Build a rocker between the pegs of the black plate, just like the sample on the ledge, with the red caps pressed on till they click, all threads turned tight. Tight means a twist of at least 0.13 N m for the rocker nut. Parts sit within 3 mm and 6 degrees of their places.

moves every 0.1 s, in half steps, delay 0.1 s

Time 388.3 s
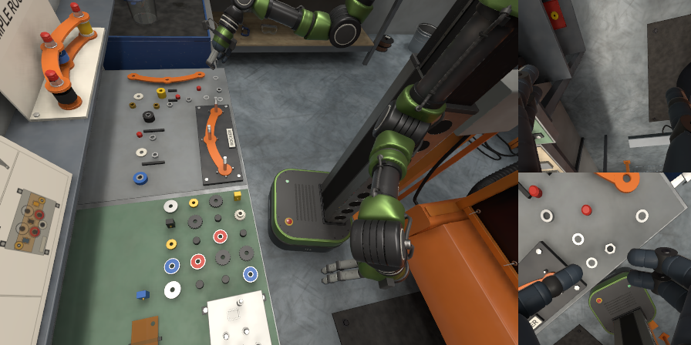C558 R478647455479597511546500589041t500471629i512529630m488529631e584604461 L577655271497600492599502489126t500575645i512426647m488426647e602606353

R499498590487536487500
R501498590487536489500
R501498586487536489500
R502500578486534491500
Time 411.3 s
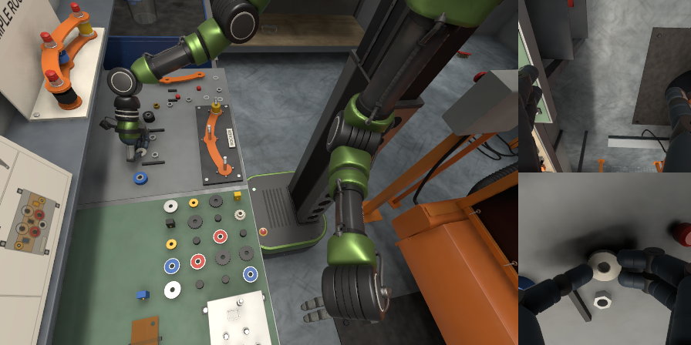C558 R422677370498600499504501600022t500481628i512519630m488520631e496588422 L563655256499600491599502512126t500575645i512426647m488426647e568606342

R522448519499498504500t500504498
R539452537499496504500t500505498m500496499
R562462558498492501500t500505497i500497499
R579468573498490499500
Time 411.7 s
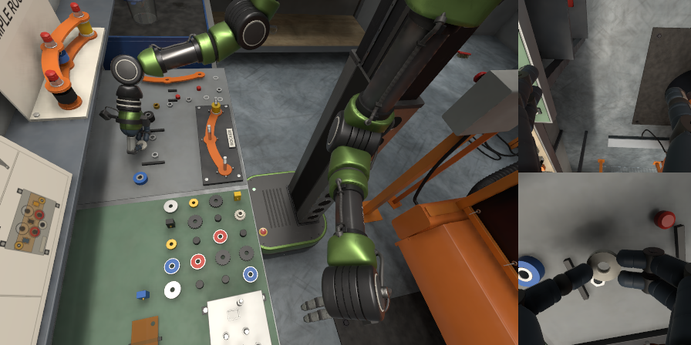C558 R425668372495600499502501600022t500481629i512519630m488519630e505595427 L563655256499600491599502512126t500575645i512426647m488426647e568606342

R587472580499488498500t500506497i500496499m500495498
R590474583499488496500
R590476583499488496500
R590476583499488496500
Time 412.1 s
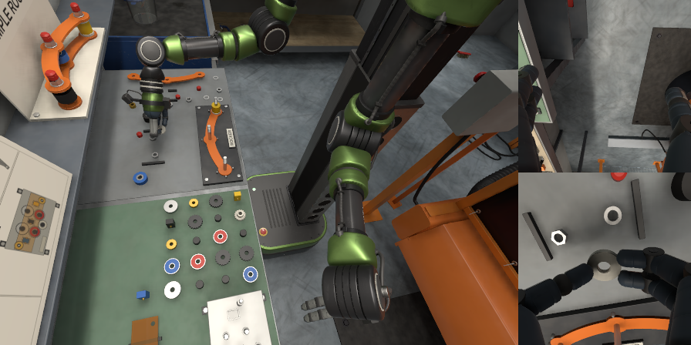C558 R440662385495600497496503600022t500481629i512519631m488520631e522602437 L563655256499600491599502512126t500575645i512426647m488426647e568606342

R589476580499488496500
R591476581499486496500
R591476581499484496500
R590478583499484496500
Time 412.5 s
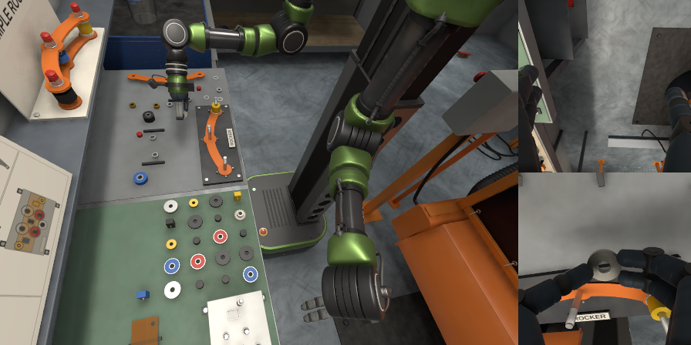C558 R456658400497600496488504599022t500481629i512519631m488520631e538606444 L563655256499600491599502512126t500575645i512426647m488426647e568606342

R589482580499488496500
R588488578499492496500
R575498566499494496500
R558506552501494496500
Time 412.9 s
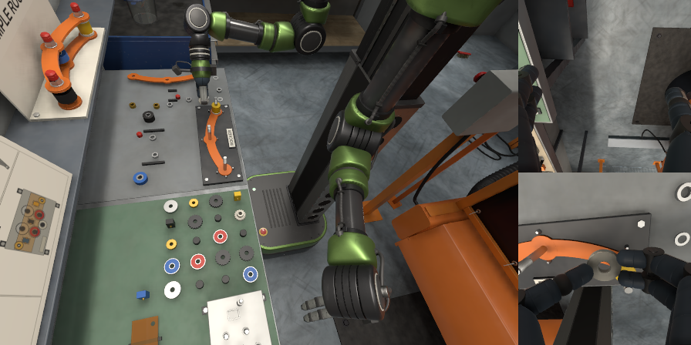C558 R472655414500600495480505598022t500481629i512519631m488520631e554606447 L563655256499600491599502512126t500575645i512426647m488426647e568606341

R535508531
hold
hold
hold
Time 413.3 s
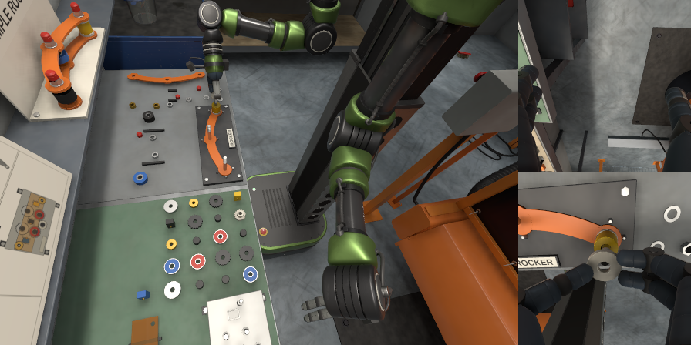C558 R480655421501600495478505597022t500481629i512519631m488520631e561605447 L563655256499600491599502512126t500575645i512426647m488426647e568606341

hold
hold
R504502501499500504500
R504506501498500506500
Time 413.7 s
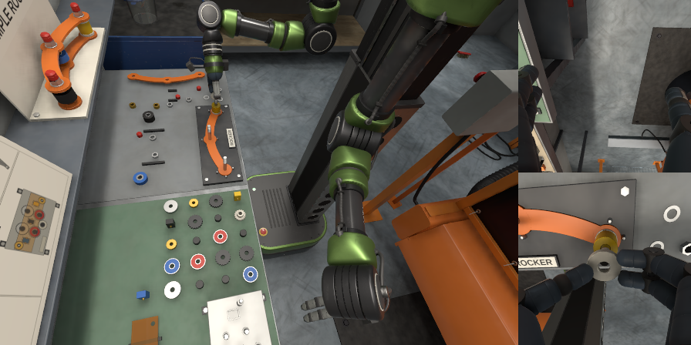C558 R480655421501600495478505597022t500481629i512519631m488520631e561605447 L563655256499600491599502512126t500575645i512426647m488426647e568606341

R504508501
R502510501
R501510502499500502500
R501512502
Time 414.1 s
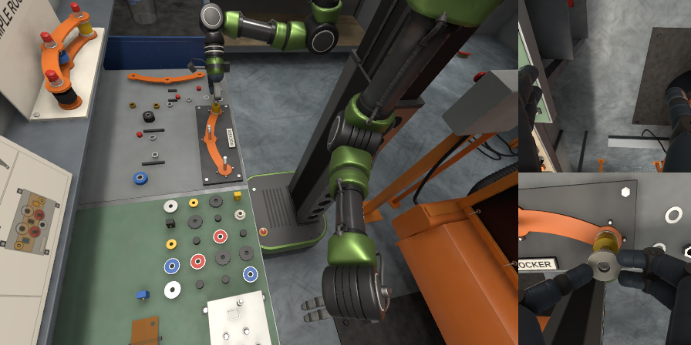C558 R480657421499600495478505597022t500481629i512519631m488520631e562604447 L563655256499600491599502512126t500575645i512426647m488426647e568606341

R502516501
R502520501
R502530501
R502536501t500504498i500497499m500497499
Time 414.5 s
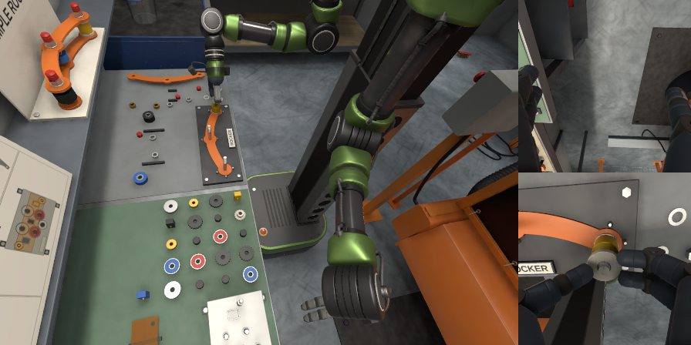C558 R480660421498600495478505597022t500481629i512519631m488520631e563604447 L563655256499600491599502512126t500575645i512426647m488426647e568606341

R502530501t500501500i500499500m500499500
Rt500499500i500501500m500501500
Rt500498500i500502500m500502500
Rt500496500i500504500m500504500
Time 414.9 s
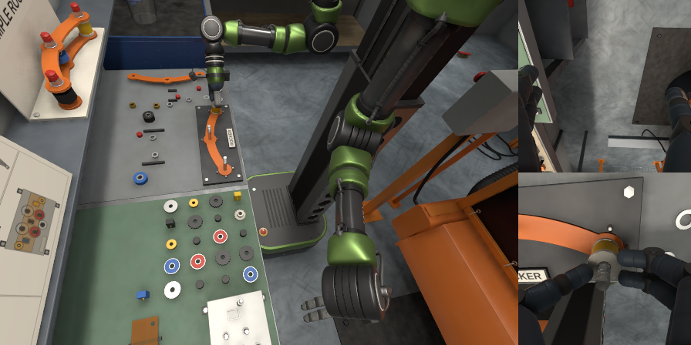C558 R480665421498600494478505597022t500480629i512520631m488520631e562604447 L563655256499600491599502512126t500575645i512426647m488426647e568606341

Rt500495500i500505500m500505500
Rt500495501i500504500
R501500502
hold
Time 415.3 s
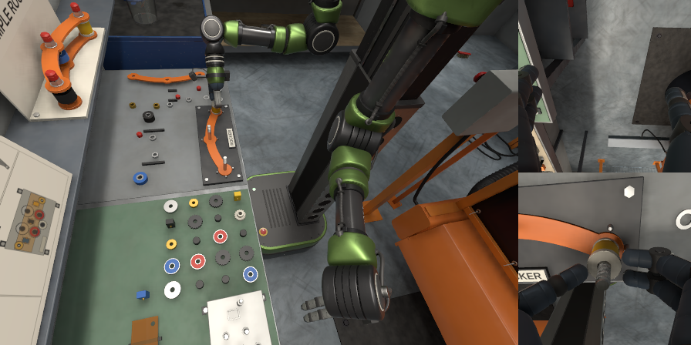C558 R480665421498600494478505597033t500475629i512525631m488525631e563604447 L563655256499600491599502512126t500575645i512426647m488426647e568606341

Rt500499500
Rt500499500
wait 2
R500470500
R494448500t500503500i500497499m500497499
R462452503500496500500t500502499i500498499m500498499
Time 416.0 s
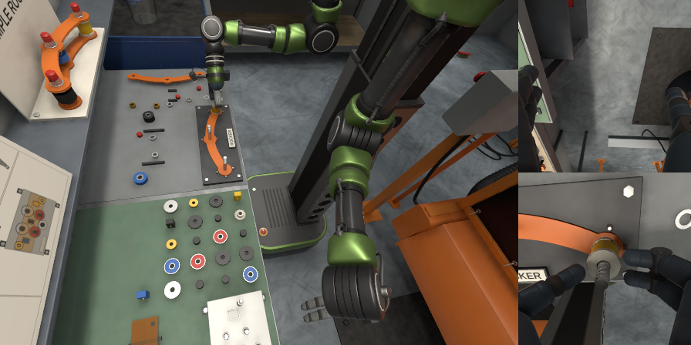C558 R480665421498600495478505597035t500473629i512525631m488525631e563604447 L563655256499600491599502512126t500575645i512426647m488426647e568606341

R427476506502494499500t500503500i500498500m500497500
R400500506502490499500t500502500i500499500m500498500
R388514507502490499500t500499500i500500501m500500501
R386522506502490499500t500500501i500499500m500499500
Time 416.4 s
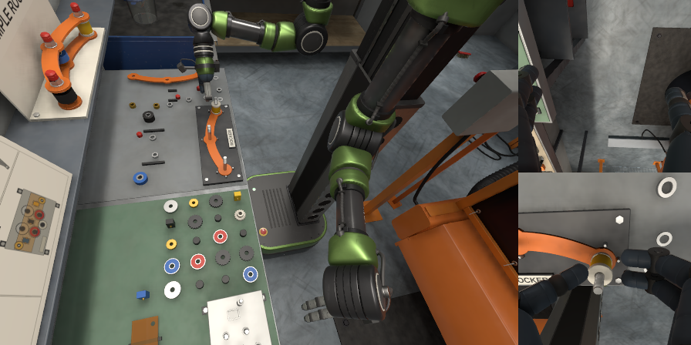C558 R472658421499600495475504597030t500476629i512523631m488523631e551606447 L563655256499600491599502512126t500575645i512426647m488426647e568606341

R385522508504490499500m500500499
R390522507504490501500t500501500m500500499
R390522507504490501500
R391522508504490501500
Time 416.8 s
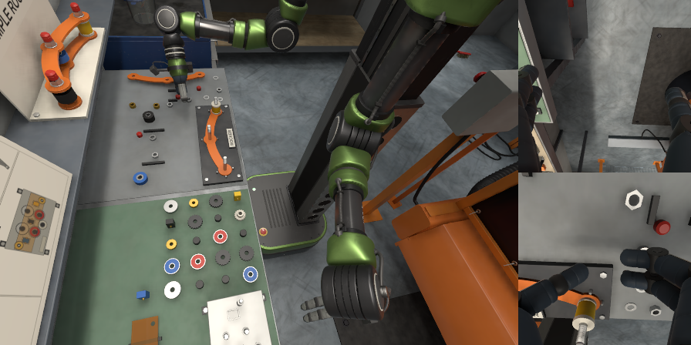C558 R448663423500600497468503595029t500476630i512522631m488522630e528604445 L563655256499600491599502512126t500575645i512426647m488426647e568606341

R394520506504490501500
R411516505502492501500
R432512505502494501500
R462506503
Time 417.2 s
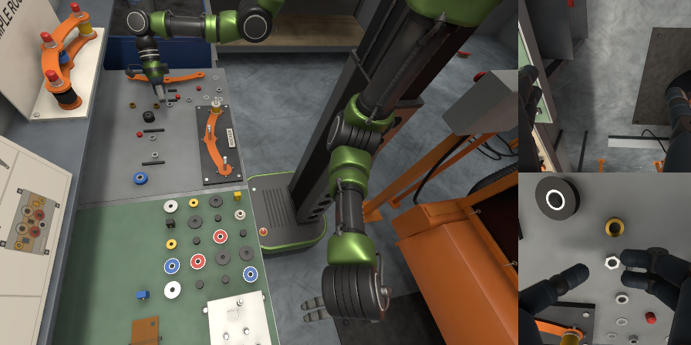C558 R431666424501600499463501593029t500477629i512522631m488522630e507597444 L563655256499600491599502512126t500575645i512426647m488426647e568606342

hold
hold
R502498501499500502500
hold
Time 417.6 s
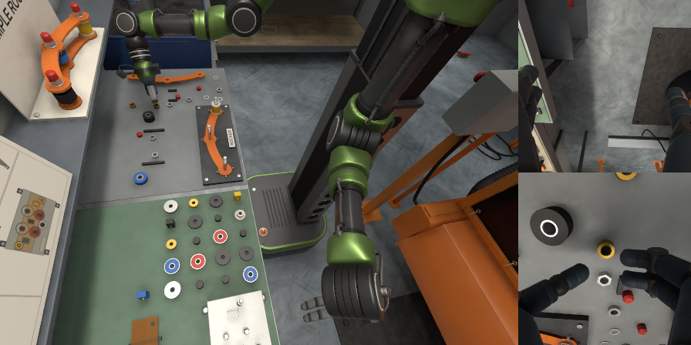C558 R424668424501600500461500592029t500477629i512522631m488522630e501595444 L563655256499600491599502512126t500575645i512426647m488426647e568606342

R500502500
R499518502
R499534502
R501542502
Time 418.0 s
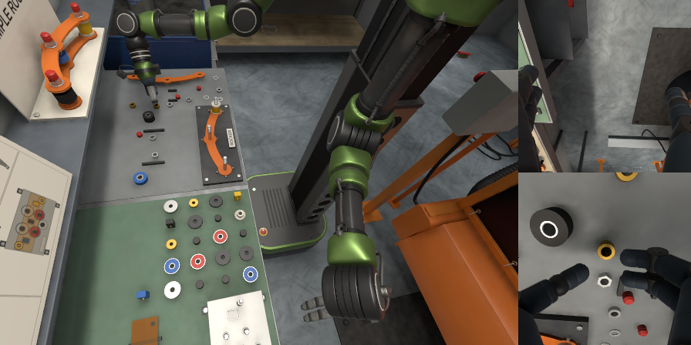C558 R423669424500600500461500592029t500477629i512522631m488522630e501594444 L563655256499600491599502512126t500575645i512426647m488426647e568606342

R502540501499500502500
R502534501
R502528501t500504500i500496500m500496501
R502518501t500505500i500495500
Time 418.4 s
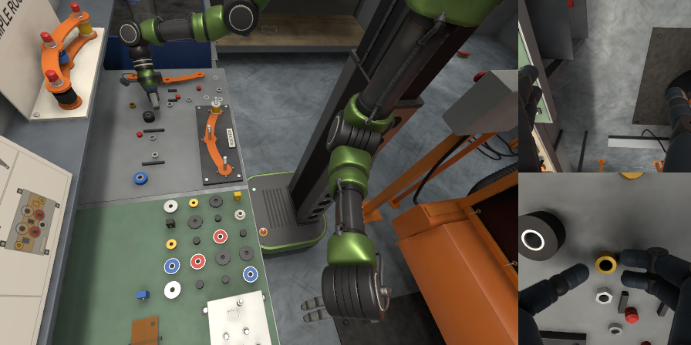C558 R423676424500600500461500592029t500477629i512522631m488522630e498593444 L563655256499600491599502512126t500575645i512426647m488426647e568606342

R502510501t500505500i500495500m500495500
Rt500505500i500495500m500495500
Rt500505500i500495500m500495500
Rt500505500i500495500m500495500
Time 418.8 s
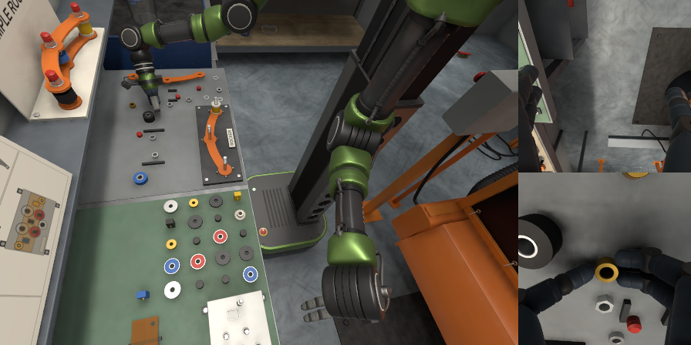C558 R423679424500600500461500592018t500482629i512517631m488517631e497592444 L563655256499600491599502512126t500575645i512426647m488426647e568606342

Rt500499500i500495500m500500499
Rt500501499i500499499m500498499
R503500503t500504498i500498498m500497498
R504490501
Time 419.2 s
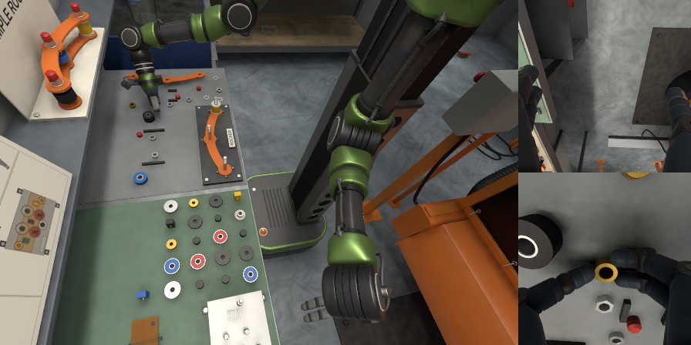C558 R423679424500600500461500592015t500483629i512513631m488516631e497592444 L563655256499600491599502512126t500575645i512426647m488426647e568606342

R504476499
R512468493
R525468485
R549468468
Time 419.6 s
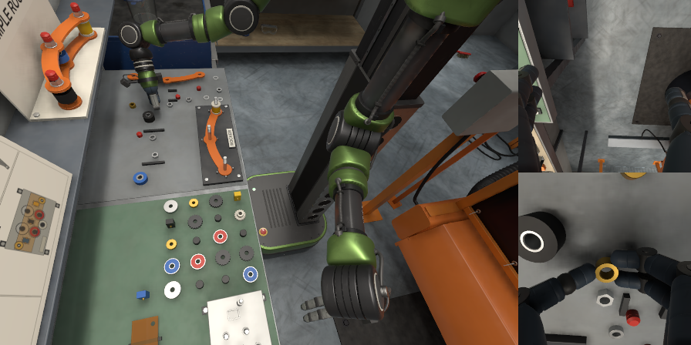C558 R424676424500600500461500592014t500484629i512514631m488516631e500594444 L563655256499600491599502512126t500575645i512426647m488426647e568606342

R570466454
R590462441
R601458434
R606456429
